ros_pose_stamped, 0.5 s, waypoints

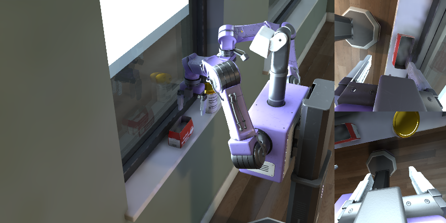R 327 -205 232, 0 0 -100, 0 -100 0, 94. L 408 -9 169, 1 8 -100, 100 0 1, 94. Camera -305 1462 1240, 41 -73 -55, -89 -46 -5
right_pose: {position: {x: 0.3267, y: -0.2049, z: 0.2322}, orientation: {x: -1.000, y: 0.000, z: 0.000, w: 0.001}}
right_gripper: {position: 0.0940}
left_pose: {position: {x: 0.4078, y: -0.0089, z: 0.1687}, orientation: {x: -0.706, y: -0.707, z: -0.030, w: 0.025}}
left_gripper: {position: 0.0938}

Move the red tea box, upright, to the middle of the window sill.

right_pose: {position: {x: 0.3274, y: -0.2048, z: 0.2320}, orientation: {x: -1.000, y: 0.000, z: 0.000, w: 0.000}}
left_pose: {position: {x: 0.4009, y: -0.0094, z: 0.1702}, orientation: {x: -0.706, y: -0.707, z: -0.028, w: 0.028}}
